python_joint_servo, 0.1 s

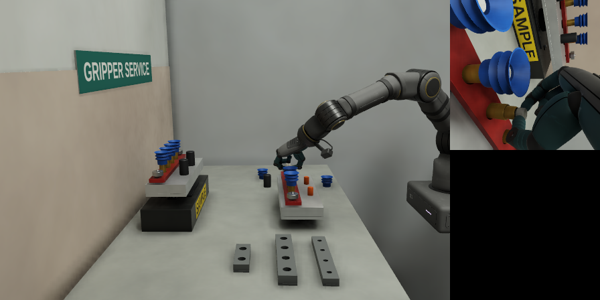R joints -36 41 -7 67 -45 60 42, 593 169 109, -2 -52 -85, 100 -5 1, 3, tips 15 26 91, 15 48 92, 5 37 57. Torso joints 488. Base. Camera 657 1385 413, 9 -98 -20, -100 -9 -3
arm.servo_j([-0.622, 0.710, -0.128, 1.169, -0.794, 1.055, 0.738])
arm.gripper.move(0.003)
arm.move_thumb(0.015, 0.026, 0.091)
arm.move_index(0.015, 0.048, 0.092)
arm.move_middle(0.005, 0.037, 0.057)
torso.move(0.488)
base.move(0.000, 0.000, 0.000)

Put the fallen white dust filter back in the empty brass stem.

arm.servo_j([-0.623, 0.712, -0.129, 1.173, -0.795, 1.051, 0.743])
arm.gripper.move(0.000)
arm.move_thumb(0.015, 0.028, 0.091)
arm.move_index(0.016, 0.045, 0.091)
